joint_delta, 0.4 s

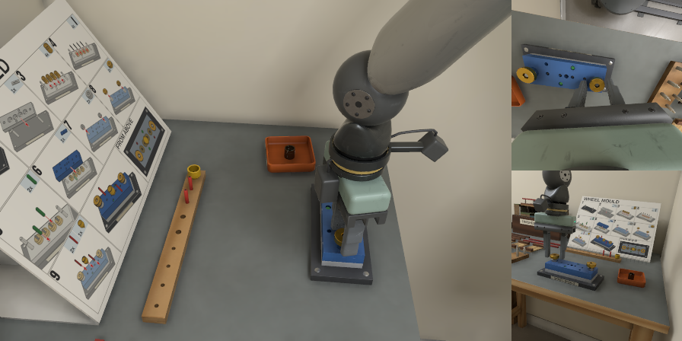R joints 5 29 -11 119 10 33 142, 466 -112 63, 0 0 -100, -24 97 0, 37. Torso joints 556. Base. Camera 546 321 532, 7 -76 -64, -100 -9 0

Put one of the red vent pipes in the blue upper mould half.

R508481509495482521525505 T499 B500500500
